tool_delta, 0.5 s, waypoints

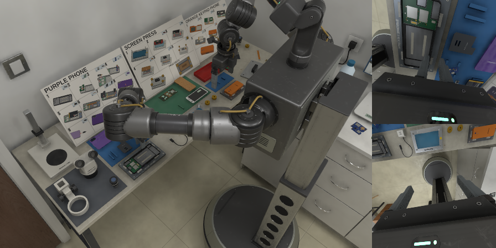R 151 814 964, 0 100 0, 62 0 78, 110. L -200 1097 845, 0 100 0, -71 0 71, 24. Base. Camera 1967, 0 75 66, 100 0 0

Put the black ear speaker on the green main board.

R500499500 L336599505500500504500 B500500500
